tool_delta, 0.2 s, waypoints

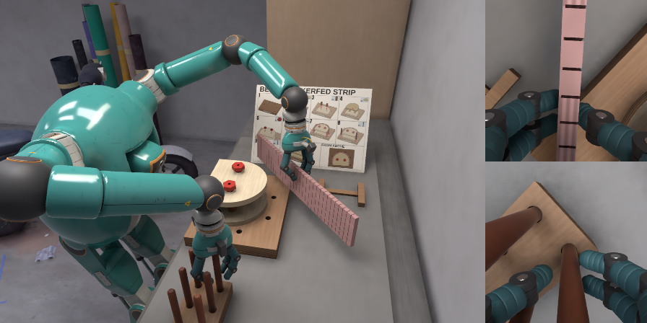R -93 637 528, 0 100 0, 81 0 58, 22, tips 0 -20 145, 12 19 146, -12 19 146. L 133 601 863, 5 99 -10, -90 0 -43, 6, tips 0 13 145, 12 -10 146, -12 -10 147. Base. Camera 739, -3 53 85, 100 6 0

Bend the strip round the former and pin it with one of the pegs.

R500500500500500500501t500499500i500500500m500500500 L507512502498500515494t500478488i500517492m500517492 B500500500
